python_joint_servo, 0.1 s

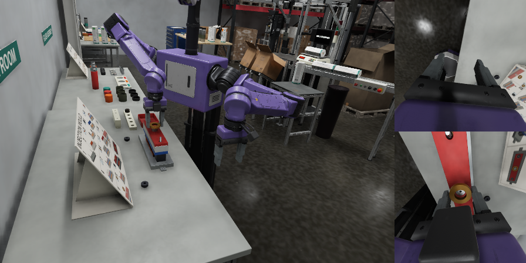R joints 131 5 61 116 -39 -65 47, 330 38 143, 0 0 -100, 86 -51 0, 51. L joints 149 98 42 112 -47 -128 -58, 401 469 180, 0 0 -100, 86 -51 0, 72. Torso joints 781. Base. Camera 1070 808 635, -73 -52 -44, -61 79 8
right.servo_j([2.289, 0.093, 1.066, 2.021, -0.684, -1.138, 0.824])
right.gripper.move(0.051)
left.servo_j([2.598, 1.709, 0.733, 1.952, -0.813, -2.232, -1.013])
left.gripper.move(0.072)
torso.move(0.781)
base.move(0.000, 0.000, 0.000)

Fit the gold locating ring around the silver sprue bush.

right.servo_j([2.270, 0.085, 1.051, 2.017, -0.699, -1.121, 0.818])
right.gripper.move(0.041)
